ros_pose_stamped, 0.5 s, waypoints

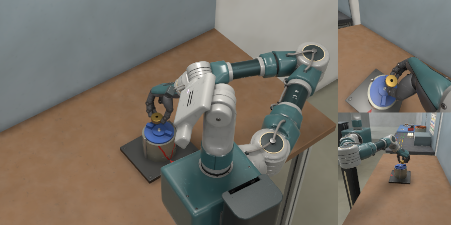R 437 -47 153, -8 29 -95, 95 30 1, 28, tips 15 21 124, 24 65 126, 6 63 124, -10 42 56, -22 41 51. Base. Camera -609 477 1420, 60 -32 -73, -49 -87 -1
pose: {position: {x: 0.4368, y: -0.0473, z: 0.1532}, orientation: {x: -0.584, y: -0.798, z: -0.093, w: 0.119}}
gripper: {position: 0.0284}
thumb: {thumb_x: 0.0155, thumb_y: 0.0205, thumb_z: 0.1242}
index: {index_x: 0.0239, index_y: 0.0653, index_z: 0.1259}
middle: {middle_x: 0.0058, middle_y: 0.0626, middle_z: 0.1245}
ring: {ring_x: -0.0104, ring_y: 0.0425, ring_z: 0.0560}
little: {little_x: -0.0218, little_y: 0.0414, little_z: 0.0507}
base: {forward: 0.0000, left: 0.0000, turn_left: 0.000}

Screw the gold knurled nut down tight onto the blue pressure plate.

pose: {position: {x: 0.4196, y: -0.0446, z: 0.1479}, orientation: {x: -0.548, y: -0.821, z: -0.088, w: 0.130}}
gripper: {position: 0.0135}
thumb: {thumb_x: 0.0174, thumb_y: 0.0369, thumb_z: 0.1204}
index: {index_x: 0.0223, index_y: 0.0546, index_z: 0.1228}
middle: {middle_x: 0.0064, middle_y: 0.0572, middle_z: 0.1219}
ring: {ring_x: -0.0102, ring_y: 0.0423, ring_z: 0.0561}
little: {little_x: -0.0211, little_y: 0.0405, little_z: 0.0514}
base: {forward: 0.0004, left: 0.0004, turn_left: 0.000}
